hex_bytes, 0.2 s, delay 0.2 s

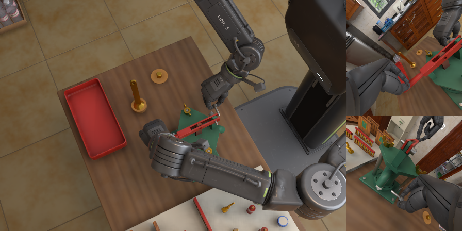R 91 1016 461, 2 100 -6, -91 -1 -42, 4, tips 12 27 104, 13 48 105, 5 38 53, -9 34 48, -18 34 43. L -53 917 320, 0 100 0, 43 0 -90, 0, tips 13 -33 103, 14 -44 104, 5 -37 57, -8 -33 51, -18 -33 46. Base. Camera 1148, -2 92 39, 100 3 0

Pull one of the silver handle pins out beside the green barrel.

8007DA98A8037C0807FFF800800800800800800800800800800800800800800800800805800800800800FE28008008008008008008008008008017F47F5800800800800800800
